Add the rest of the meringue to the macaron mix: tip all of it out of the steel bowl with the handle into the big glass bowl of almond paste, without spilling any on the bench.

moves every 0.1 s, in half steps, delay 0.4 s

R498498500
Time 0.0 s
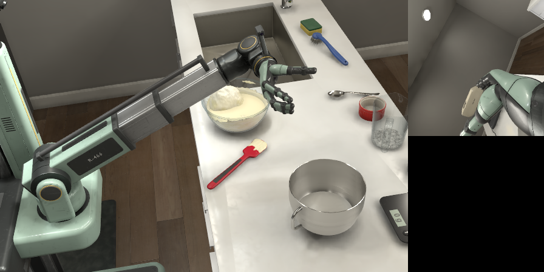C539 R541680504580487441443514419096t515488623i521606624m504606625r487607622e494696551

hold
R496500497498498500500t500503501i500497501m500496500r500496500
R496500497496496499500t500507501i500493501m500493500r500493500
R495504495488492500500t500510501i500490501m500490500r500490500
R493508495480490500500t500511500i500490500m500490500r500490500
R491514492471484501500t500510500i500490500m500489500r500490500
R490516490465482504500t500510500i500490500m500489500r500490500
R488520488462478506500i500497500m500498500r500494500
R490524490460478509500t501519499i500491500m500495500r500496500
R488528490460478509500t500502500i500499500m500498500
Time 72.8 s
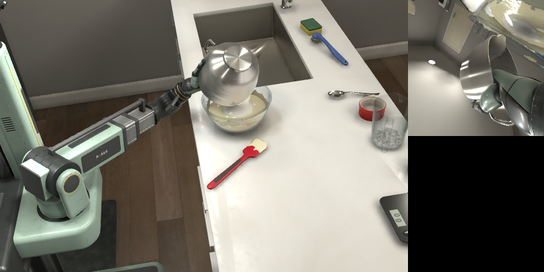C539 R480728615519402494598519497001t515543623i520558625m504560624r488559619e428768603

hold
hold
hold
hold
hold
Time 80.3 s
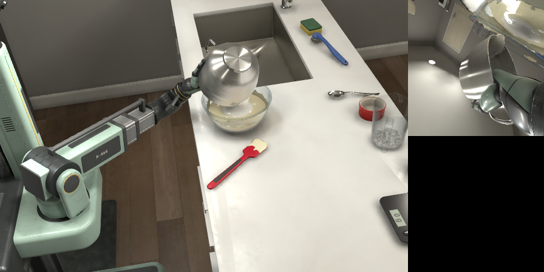C539 R480728615519402494598519497001t515543623i520558624m505560624r487559619e428768603

hold
hold
hold
hold
R498492498497498495500
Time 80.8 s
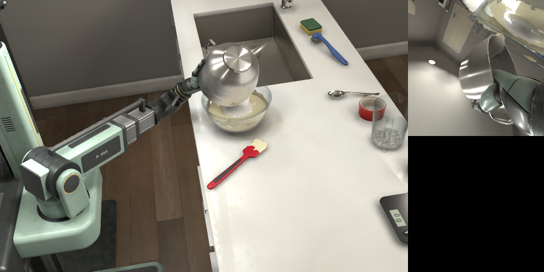C539 R480728615519402494598519497001t515543623i520558624m505560624r487559619e428768603

R498490498495498495500
R498490498491498492500
R496490497491500492500
R496490497489500492500
R496490497489500494500
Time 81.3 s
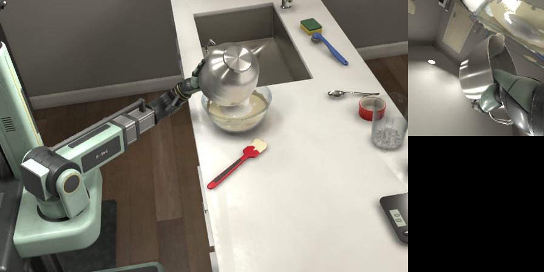C539 R480728615519402495598519497001t515543623i520558624m505560624r487559619e428768603

R496490497489500494500
R497490495489500492500
R497490495489500492500
R497490495489498492500
R496490497489498492500
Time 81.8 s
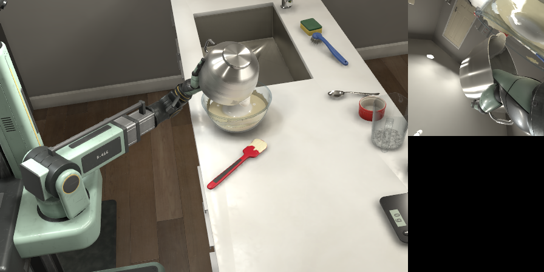C539 R480727616517401502599517496001t515543623i520558624m505560624r487559619e428768600

R496490497491498492500
R496490497491500492500
R497490495491500492500
R496490497490500490500
R496490497490500490500
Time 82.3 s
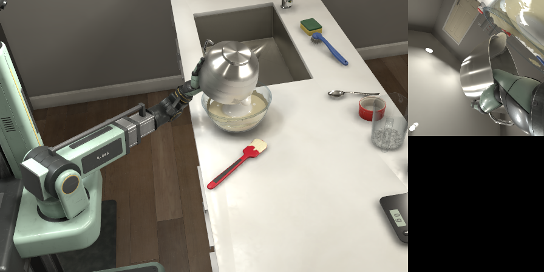C539 R479726616513401510599513496001t515543623i520558625m505560624r487558619e429769597

R496490497492500488500
R497484495494500491500
R496454497495500491500
R496430497
R496466497
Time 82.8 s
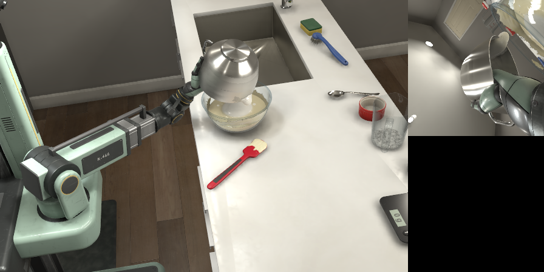C539 R479725616510402517599509495001t515543623i520558625m505560624r487558619e430769594

R496518497
R498512498
R498468500
R494474497
R494520497t498527486i500480492r501501502
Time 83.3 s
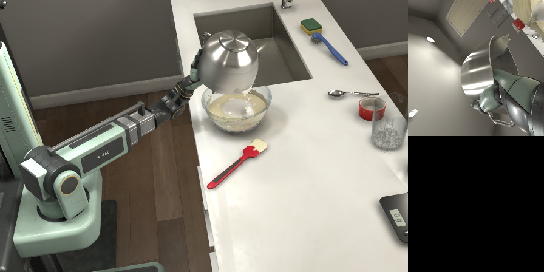C539 R479720616508402519600507495001t515543623i520558625m505560624r487558619e430765593

R498514498i500481492m499494497r501500501
R500470500
R496474497t497527486i498483494r500497499
R496518497
R498512498i498484494m501495498
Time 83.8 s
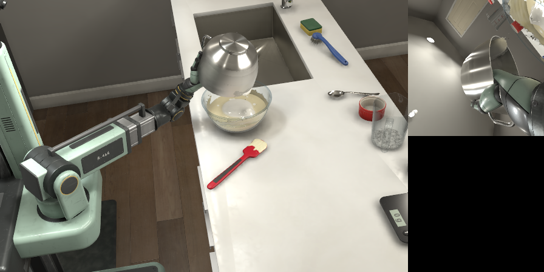C539 R479723616508402519600507495001t516543623i523559625m504560624r488558620e430767593

R498468498
R496474497
R496518497
R498512498
R498470500
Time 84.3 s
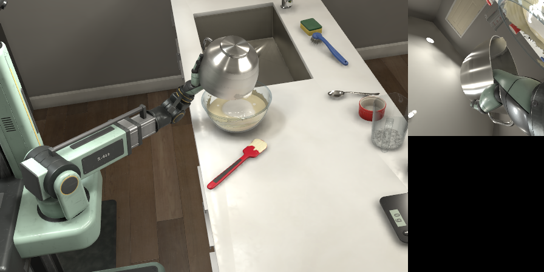C539 R479721616508402519600507495001t516543623i523559625m504560624r488558620e430765593

R494474497i498483493r500496499
R496518497
R498512498
R498470498
R496474497r501495498
